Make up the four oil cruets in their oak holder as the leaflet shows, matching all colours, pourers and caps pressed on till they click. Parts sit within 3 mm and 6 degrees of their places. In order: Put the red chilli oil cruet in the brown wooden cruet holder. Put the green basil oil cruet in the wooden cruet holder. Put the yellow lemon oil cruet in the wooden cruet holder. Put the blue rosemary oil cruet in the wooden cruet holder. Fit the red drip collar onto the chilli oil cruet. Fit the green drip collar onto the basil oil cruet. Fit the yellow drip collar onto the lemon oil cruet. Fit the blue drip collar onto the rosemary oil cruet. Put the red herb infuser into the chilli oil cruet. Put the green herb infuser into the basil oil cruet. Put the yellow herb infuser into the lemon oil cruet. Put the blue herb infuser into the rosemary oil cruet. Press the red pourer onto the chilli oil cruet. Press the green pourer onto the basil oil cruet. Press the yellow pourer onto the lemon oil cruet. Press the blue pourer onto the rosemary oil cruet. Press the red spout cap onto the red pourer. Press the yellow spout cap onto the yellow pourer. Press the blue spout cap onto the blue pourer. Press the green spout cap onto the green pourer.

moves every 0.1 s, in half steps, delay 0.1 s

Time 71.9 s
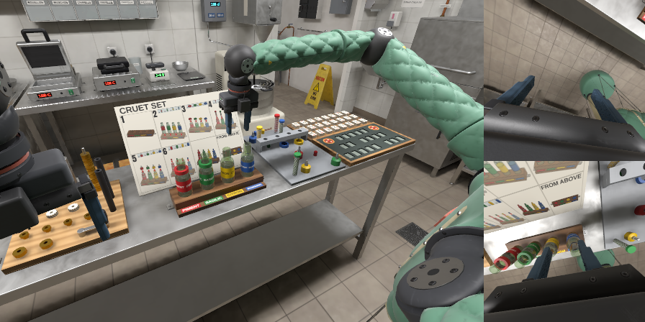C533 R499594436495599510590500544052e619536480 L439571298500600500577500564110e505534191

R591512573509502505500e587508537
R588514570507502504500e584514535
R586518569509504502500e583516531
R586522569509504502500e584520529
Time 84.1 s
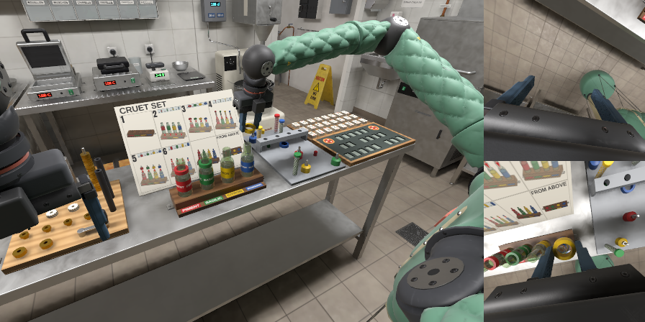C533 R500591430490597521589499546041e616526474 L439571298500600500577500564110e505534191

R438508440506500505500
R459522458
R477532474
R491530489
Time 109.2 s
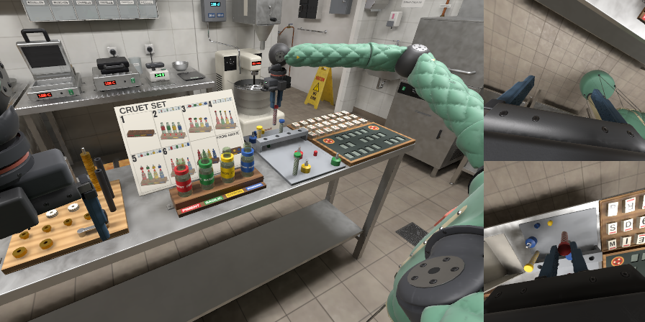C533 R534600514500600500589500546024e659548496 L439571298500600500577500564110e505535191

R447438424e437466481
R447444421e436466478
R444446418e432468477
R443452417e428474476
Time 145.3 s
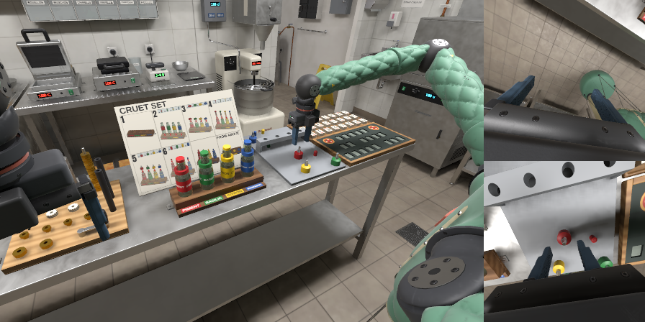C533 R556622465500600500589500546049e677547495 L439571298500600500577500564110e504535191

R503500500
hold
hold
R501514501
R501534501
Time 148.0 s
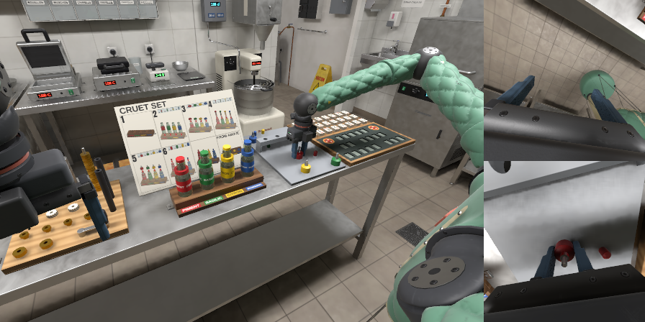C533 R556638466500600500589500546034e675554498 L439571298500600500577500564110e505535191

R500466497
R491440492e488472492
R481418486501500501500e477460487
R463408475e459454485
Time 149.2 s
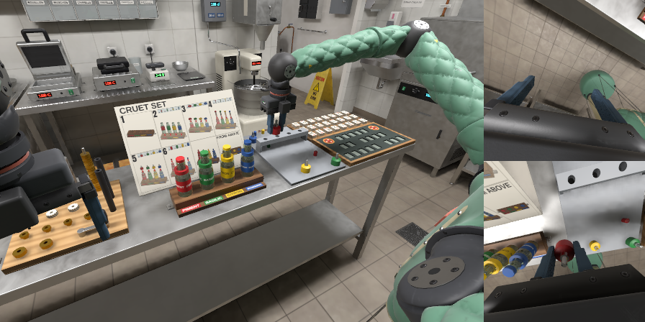C533 R523599445497600506589500546034e643530485 L439571298500600500577500564110e505534191

R416460444504500504500e400476459
R413464444504500504500e398480455
R413466444504500504500e398486452
R412470443504500504500e398488446
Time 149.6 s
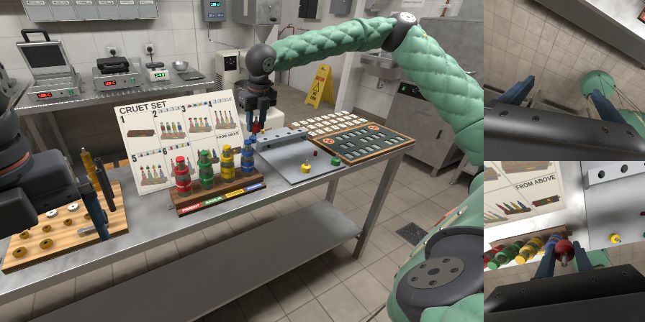C533 R504592434496599509589500546034e624524476 L439571298500600500577500564110e505534191

R412474443504500504500e398492444
R410476441504500504500e397496441
R409480440504500504500e399498436
R409484443504500504500e398504434
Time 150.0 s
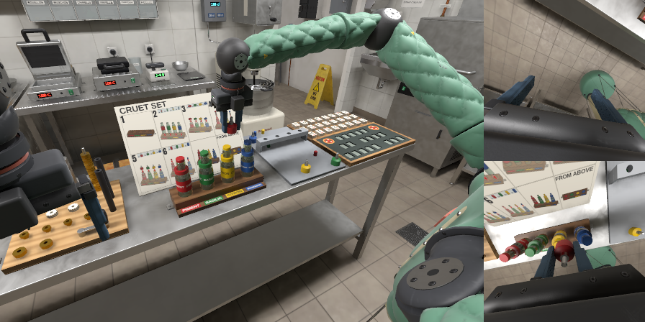C533 R485587421494599512589500546034e605522464 L439571298500600500577500564110e505534191

R409488443506500502500e401508431
R412494443504500504500e402514429
R413502444506498505500e407520428
R419512447e411526429
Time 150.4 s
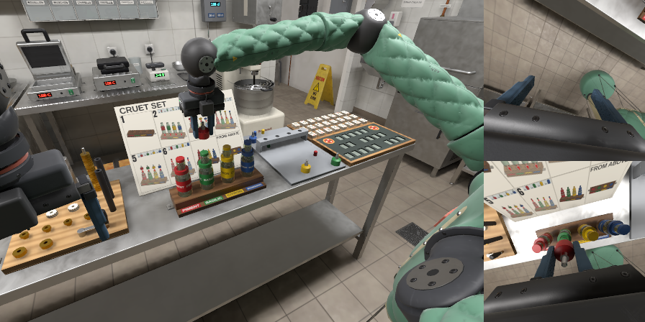C533 R465586409492598516589500546034e587523450 L439571298500600500577500564110e505534191

R431520454504500504500e421530438
R454530470
R475536483
R493530496
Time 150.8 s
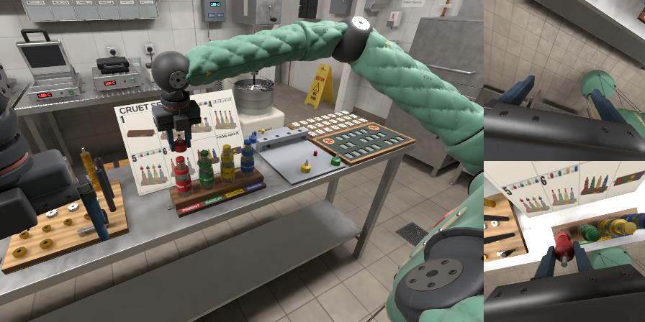C533 R453593402491598518589500546034e576527441 L439571298500600500577500564110e505534192

R501520499
hold
hold
hold
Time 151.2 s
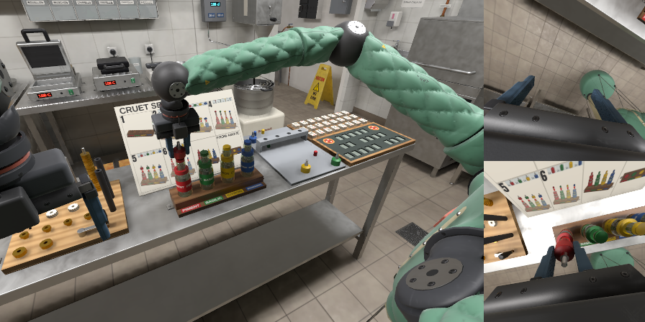C533 R453596402491598517589500546034e575528442 L439571298500600500577500564110e505534191

hold
R501508501
R503520503
R503522500
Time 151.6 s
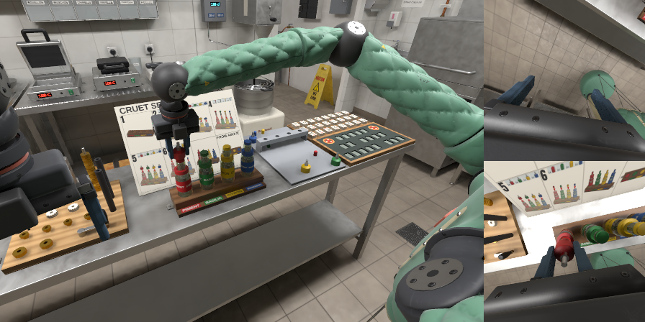C533 R453598402491598517589500546034e575530442 L439571298500600500577500564110e505534191

R504516498
R501506501
R500500506499500499500
R500498506487500494500
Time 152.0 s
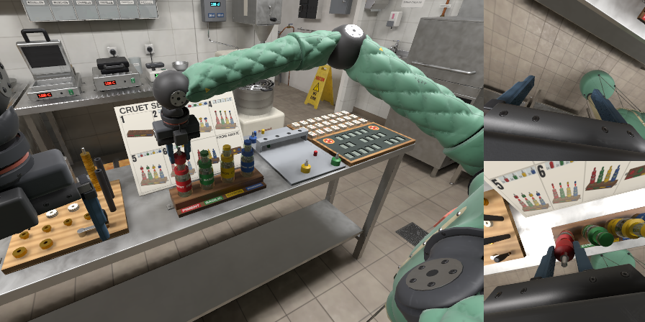C533 R453601402491598517589500546034e574531443 L439571298500600500577500564110e505534191

R503502503478500489500
R504504501475500489500
R504502498481500491500
R503498497488500495500
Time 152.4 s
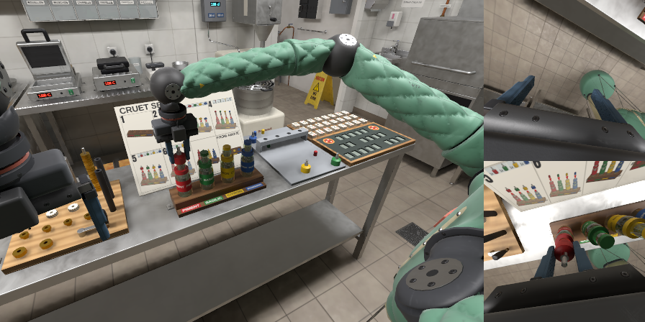C533 R453602403499600502589500546034e573538446 L439571298500600500577500564110e505534191

hold
R504496498
hold
hold
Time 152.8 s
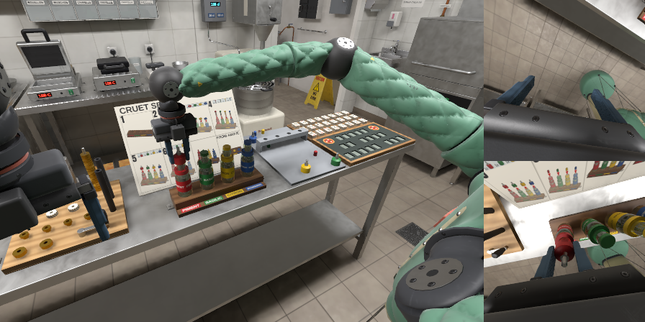C533 R453602402500600500589500546034e572539447 L439571298500600500577500564110e505534191

R503506500
R504516498e485512490
R504520498
R504520498
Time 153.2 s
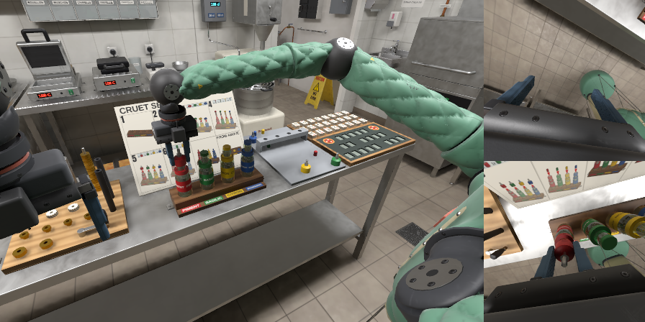C533 R453603402499600500589500546034e572539446 L439571298500600500577500564110e505534191

R503520500
hold
R503510500
R503502500501500499514
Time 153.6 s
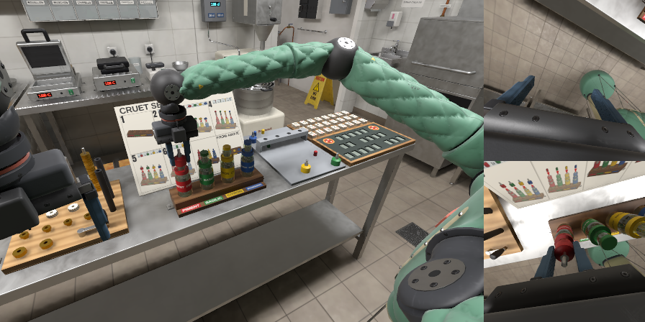C533 R453603402500600500589500546034e572539446 L439571298500600500577500564110e504534192

R503500500
hold
hold
hold
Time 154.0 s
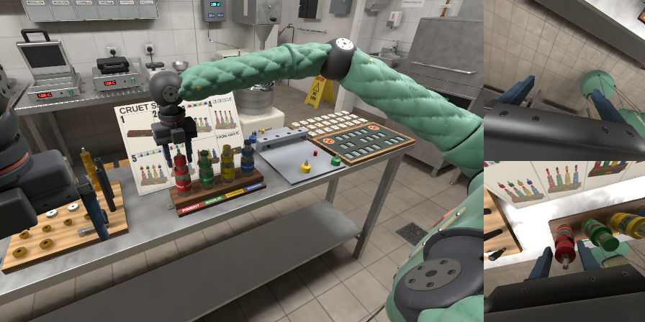C533 R453604402500600500589500546048e572539446 L438571298500600500577500564110e505534191

R504494498
hold
hold
hold
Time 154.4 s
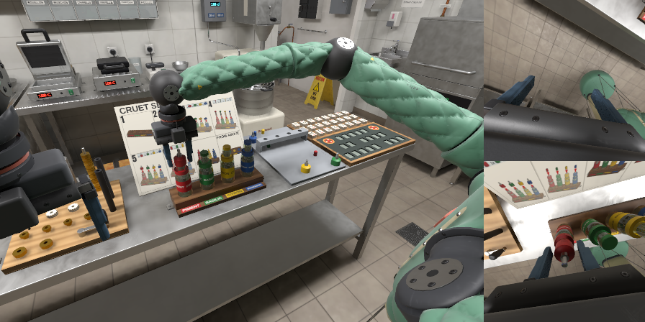C533 R453604402500600500589500546048e572539446 L439571298500600500577500564110e505534191

R503482500
R506464500
R508438500
R514420505
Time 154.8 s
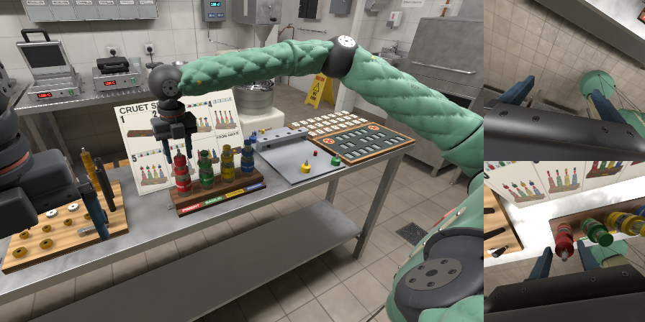C533 R453597402500600500589500546048e573536445 L439571298500600500577500564110e505534191

R539418513
R565428523e543466524
R588450533e562470545
R603464538e574474555
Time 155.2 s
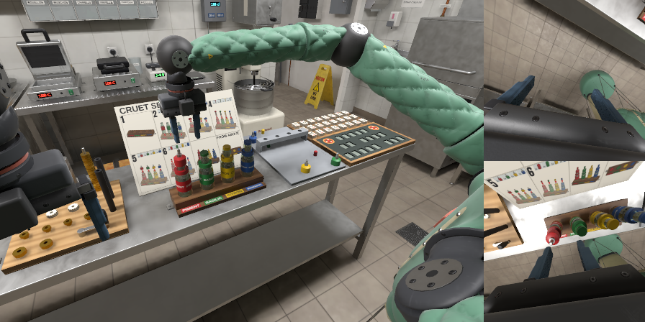C533 R465583407500600501589500546048e584528452 L439571298500600500577500564110e505534191

R610482539e579484559
R608490538e580490558
R610498539e581496556
R610504539e583500555
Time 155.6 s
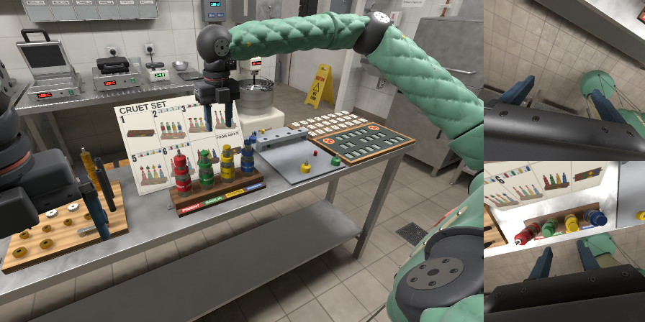C533 R487581415499600501589500546048e604524465 L439571298500600500577500564110e505534191

R610508539e585504552
R607510539e585508549
R607514539e586512547
R607516539e586514545
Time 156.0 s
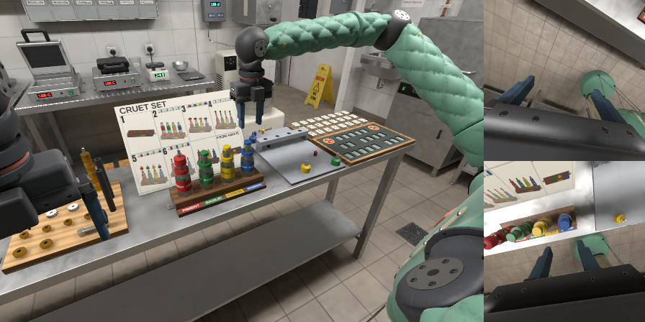C533 R510583423499600501589500546048e625524476 L439571298500600500577500564110e505534191

R608520538e589518542
R608524538e591522539
R607526539e591524536
R606526538e594526533
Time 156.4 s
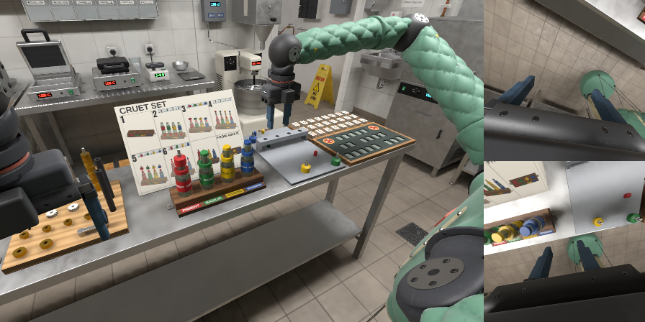C533 R532588431500600501589500546048e647527484 L439571298500600500577500564110e505534191

R606528538e597530530
R606532538e598534525
R606534538e599538524
R606536538e600542520
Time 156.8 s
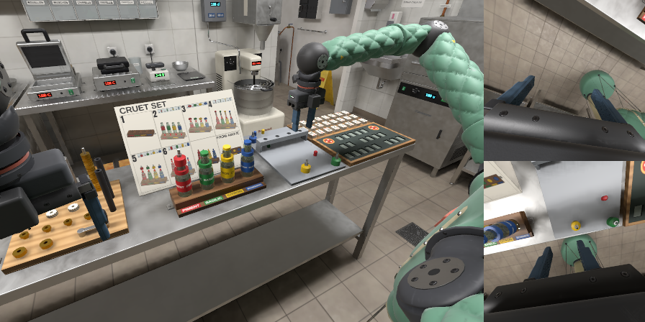C533 R554595440500600500589500546048e670534490 L439571298500600500577500564110e504535191

R601538537e599544515
R600542535e598546510
R600548535e598552507
R593552534e595554504
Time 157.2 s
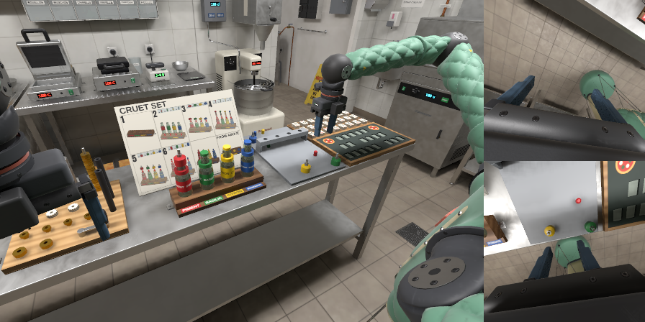C533 R574605447500600500589500546048e692544492 L439571298500600500577500564110e504535191

R585556530e585554501
R569558524e569550500
R545554516e541538502
R526550510500500500500
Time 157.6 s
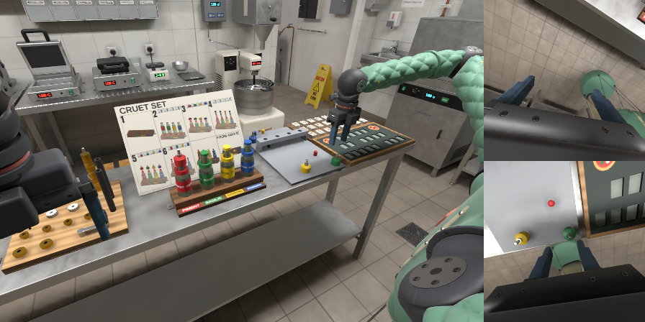C533 R589617453500600500589500546048e708554492 L439571298500600500577500564110e504535191

R513536504
R507522501
R503508500
hold
